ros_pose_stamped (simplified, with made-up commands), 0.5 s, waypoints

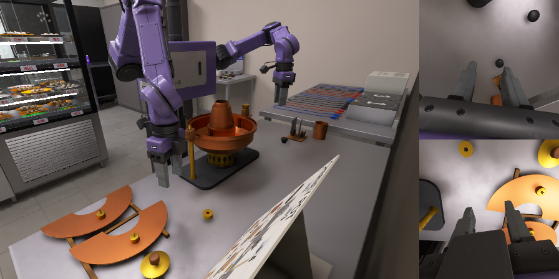R 495 -332 133, 0 0 -100, 40 -92 0, 50. L 440 240 221, 0 -1 -100, -81 58 0, 40. Base. Camera 928 -561 455, -70 59 -41, 65 76 -2
right_pose: {position: {x: 0.4945, y: -0.3325, z: 0.1330}, orientation: {x: 0.979, y: 0.204, z: -0.001, w: 0.001}}
right_gripper: {position: 0.0499}
left_pose: {position: {x: 0.4404, y: 0.2402, z: 0.2214}, orientation: {x: 0.456, y: -0.890, z: 0.003, w: 0.002}}
left_gripper: {position: 0.0403}
base: {forward: 0.0000, left: 0.0000, turn_left: 0.000}

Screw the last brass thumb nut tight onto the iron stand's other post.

right_pose: {position: {x: 0.5652, y: -0.2674, z: 0.0672}, orientation: {x: 0.902, y: 0.432, z: -0.002, w: 0.002}}
left_pose: {position: {x: 0.4403, y: 0.2401, z: 0.2215}, orientation: {x: 0.456, y: -0.890, z: 0.003, w: 0.001}}
